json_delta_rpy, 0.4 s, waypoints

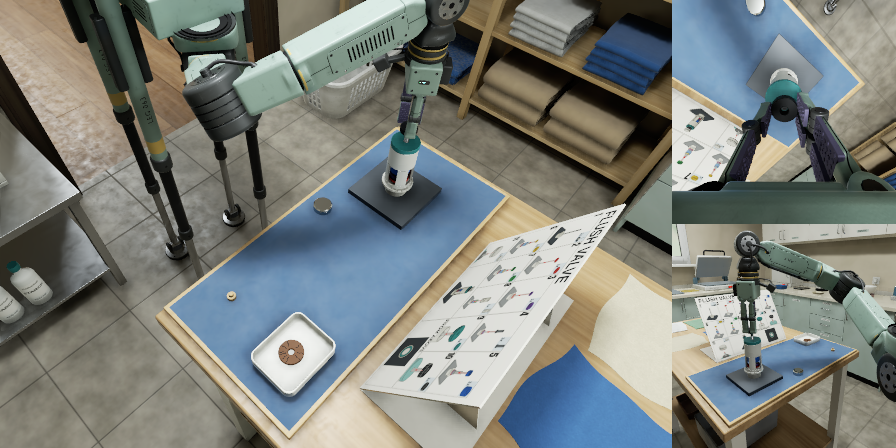R 652 185 218, 0 0 -100, -73 69 0, 31. Base. Camera 1074 -384 804, -44 41 -80, 64 77 5

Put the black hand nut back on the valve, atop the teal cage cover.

{"arm": {"position": {"x": 0.5, "y": -0.5, "z": -18.1}, "rotation": {"roll": 0.1, "pitch": 0.0, "yaw": 0.0}, "grip": 0.00}, "base": {"forward": 0.4, "left": -0.1, "turn_left": 0.0}}
